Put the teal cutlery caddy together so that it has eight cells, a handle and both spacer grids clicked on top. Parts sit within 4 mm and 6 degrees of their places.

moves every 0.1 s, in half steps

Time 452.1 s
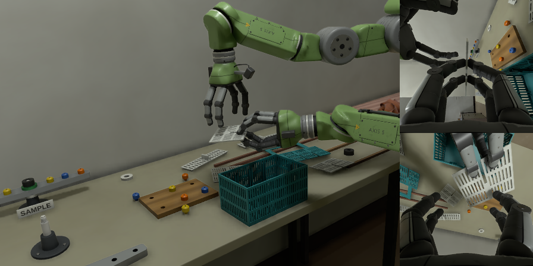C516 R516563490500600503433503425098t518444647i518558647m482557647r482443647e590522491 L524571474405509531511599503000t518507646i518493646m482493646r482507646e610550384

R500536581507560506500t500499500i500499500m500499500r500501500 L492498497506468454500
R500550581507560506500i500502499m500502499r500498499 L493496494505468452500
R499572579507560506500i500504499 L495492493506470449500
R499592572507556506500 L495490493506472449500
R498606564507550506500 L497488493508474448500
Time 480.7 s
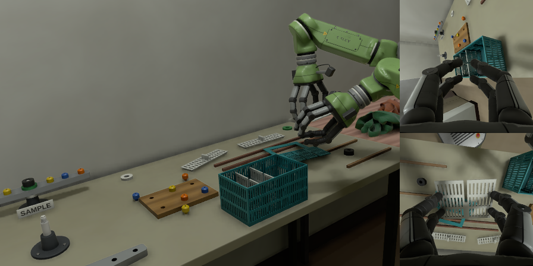C516 R581571520505600492424499435089t518448647i518552647m482553647r482446647e648532496 L565576477415551510552584513014t518515646i518485647m482485646r482515646e631545395

R404446461502468505500 L512488508496524545500e504514463
R416472447503468507500 L514488507498526545500e503512462
R424492437505468507500e450488485 L516488506498526545500
R431498423505468507500e457490477 L518486505498526545500e500506480
R440500413505468507500e463496470 L518488505497524543500
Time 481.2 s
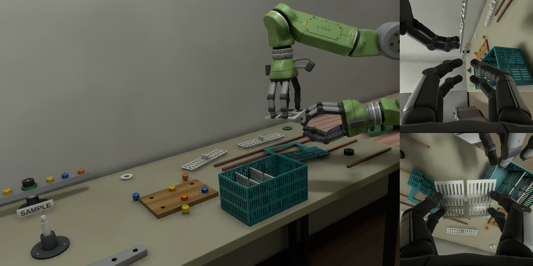C516 R559566505503600497447499415089t518448647i518552647m482553647r482446647e632522494 L568572480406514530516599503014t518515646i518485647m482485646r482515646e632547386

R452502410503472507500e470504467 L514492503496520535500e501508482
R464502413502476505500 L512494501498516525500
R479500437502482505500 L507496501499510513500
R491500465502490504500 L504500498
R499500487 L502498499499500503500
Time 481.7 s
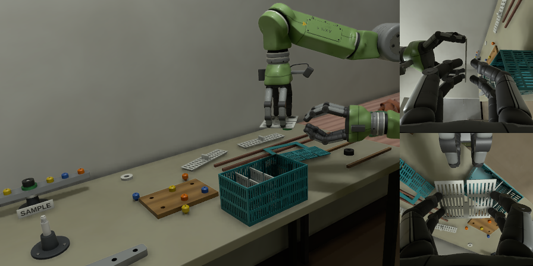C516 R551566488500600501462501408089t518448647i518552647m482553647r482446647e627522487 L570570480408500539500600500014t518515646i518485647m482485646r482515646e632549382

L503498501
R503500501
hold
hold
hold
L504498498
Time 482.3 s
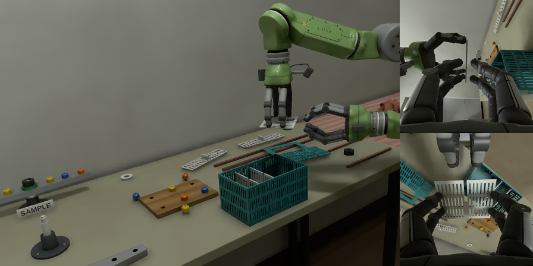C516 R551566488500600500461500408089t518448647i518552647m482553647r482446647e627523487 L570570481408500539500600500014t518515646i518485647m482485646r482515646e632549382

R504500500
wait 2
R503498501
hold
L501498502
L497498503
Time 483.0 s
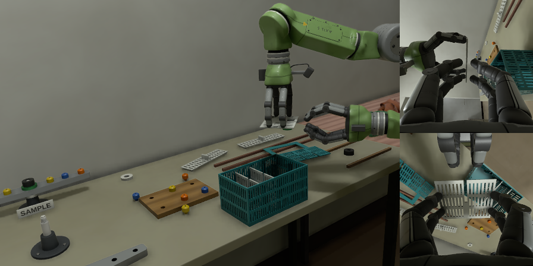C516 R552567488500600500461500408089t518448647i518552647m482553647r482446647e627523487 L570570481408500539500600500014t518515646i518485647m482485646r482515646e632549382

L488500507502498499500
L476500510
L467500514
L463500516
L469498514t500496500i500505500m500505500r500495500
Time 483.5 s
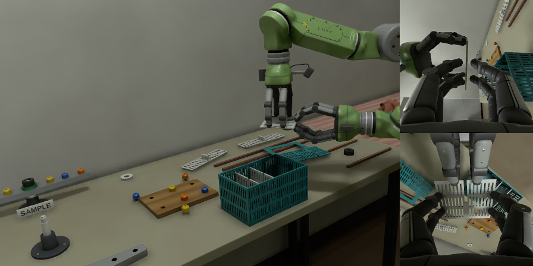C516 R552567488500600500461500408089t518448647i518552647m482553647r482446647e627523487 L563570484408500538500600501014t518515646i518485647m482485646r482515646e633550387

L482498508499500498500
L495498502t500496500i500505500
L500498500t500496500i500505500m500505500r500495500
Lt500496500i500505500m500505500r500495500
Lt500496500i500505500m500505500r500495500
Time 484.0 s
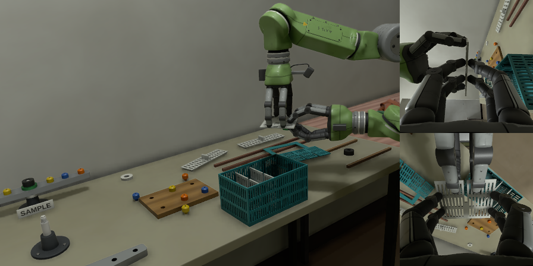C516 R552567488500600500461500408089t518448647i518552647m482553647r482446647e627523487 L560570485408501538501600500002t518509646i518492647m482491647r482509647e633550388

Lt500499500i500502499m500502499r500498499
Lt500494497i500510495m500510495r500490495
Lt500488494i500519490m500518490r500482490
Rt500509500i500485500m500485500r500515500 Lt500485492i500523487m500522488r500477487
R502498499t500502500i500494501m500494501r500507501 Lr500478488
Rt500494500i500504500m500504500r500497500
Rt500492500i500508500m500508500r500493500 Li500521488
Rt500491500i500510500m500509500r500492500 Lm500520489
Rt500496500i500506500m500506500r500495500
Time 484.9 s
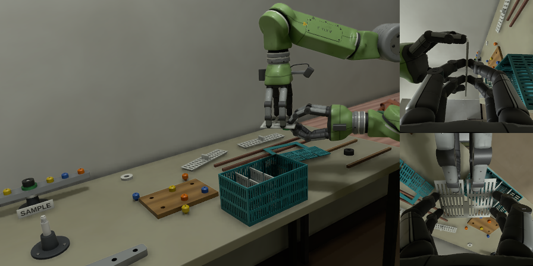C516 R552566488500600500461500408102t518441647i518559647m482559647r482441647e627523487 L560570485408501538501600500000t518507646i518494646m482493646r482507646e633550388

Rm500502500
hold
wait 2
R502496499
R502494499
R502484499
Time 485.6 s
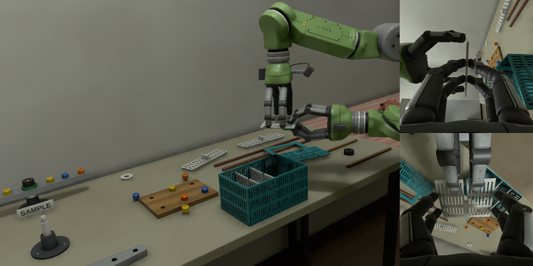C516 R552566488500600500461500408106t518440647i518561647m482561647r482439647e627522487 L560570485408501538501600500000t518507646i518494646m482493646r482507646e633550388

R503470501
R501462506500498500500
R497466519500496500500
R492482543500488500500t500507500i500495500m500496500r500505500 L500500500501498497500
R489502575500480500500t500512500i500490500m500490500r500510500 L496500502502492490500
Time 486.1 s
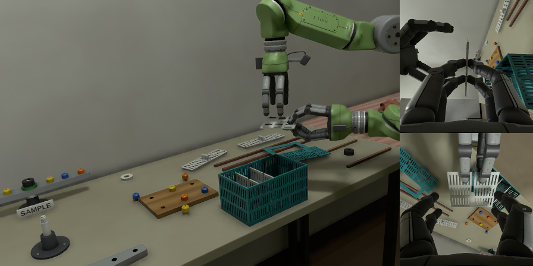C516 R551559493500600500465500406104t518441647i518560647m482560647r482440647e625517489 L560570485407501538502600501000t518507646i518494646m482493646r482507646e633550388

R490516598500474500500i500489500m500489500r500511500 L491498504504484479500
R499524607500472500500t500498500i500498500m500499500r500502500 L486498504506476465500
R511526604500470500500t500501500i500494500m500495500r500506500e498502525 L481498502507472456500e491490545
R524524599500468500500t500497500i500497500m500497500r500503500e510502537 L481496502506470454500
R537522591501468502500t500502500e521504532 L482494499505470452500e487482556
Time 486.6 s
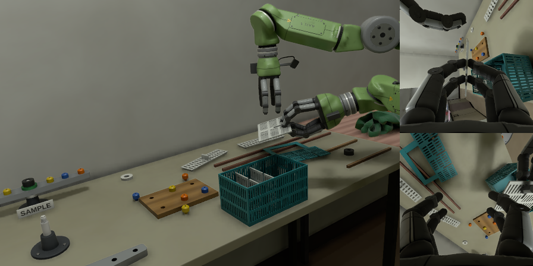C516 R552565522500600499494499400085t518448647i518549647m482550647r482451647e624517499 L555571485407533516535593510000t518507646i518494646m482493646r482507646e631547398

R549524583503470501500i500500499m500501500r500500499e532508528 L483492496506472449500e491488534
R562536578502470499500t500504500i500494500m500495500r500506500 L482490495506474449500
R572548571502470499500t500502500i500500499m500499500r500500499 L481484495508474448500
R582568562500470500500t500502499i500497500m500497499r500503500 L482486495508476448500
R590590557500470500500i500502500m500501499r500497500 L483484492509478446500
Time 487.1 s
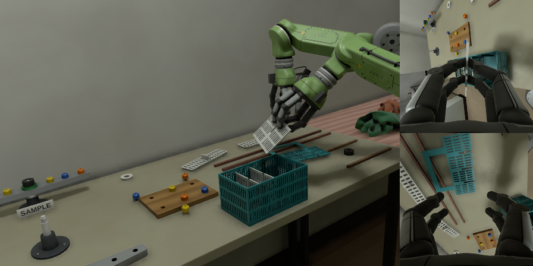C516 R570579541500600499522499402080t518451647i518546646m482547647r482454646e636523504 L551570484430572501569567528000t518507646i518494646m482493646r482507646e625541412

R581600541502476499500m500501500 L484486488509480446500
R561602524502484499500i500502500r500498500 L482488484512480447500
R533594510502492499500 L482494479512482447500
R514588503e506530499 L483500477512484447500
R504572498e500522500 L486506473513484449500
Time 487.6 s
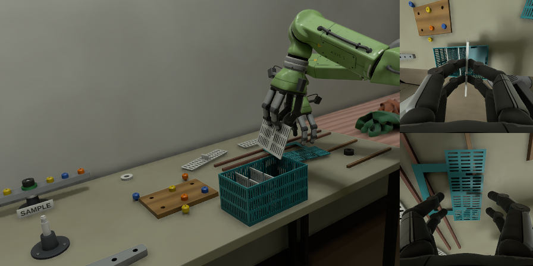C516 R582605547501600499532499405081t518451646i518548646m482548647r482452646e645534504 L547569479472596501586524545000t518507646i518494646m482493646r482507646e613531420

R501548497e498514501 L490514472512486453500
R501524497501500502500 L496516476508490464500
R503508497 L500512485504494479500
L502506490502496490500
hold
